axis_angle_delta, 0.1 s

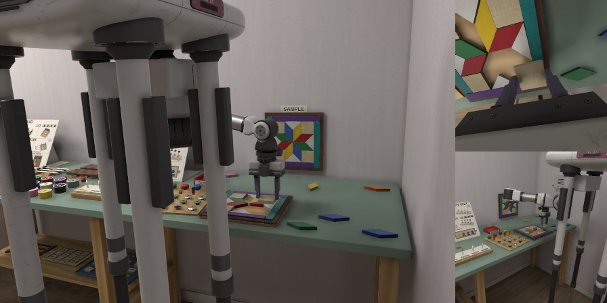R 497 -167 78, -1 -1 -100, 1 -100 1, 53. Base. Camera -609 -487 479, 90 37 -21, 37 -93 -4

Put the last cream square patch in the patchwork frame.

position: -0.8 2.0 -1.4; rotation: 0.54 0.37 -0.75 0.3; gripper: 4.9
base: 0.0 0.0 0.0
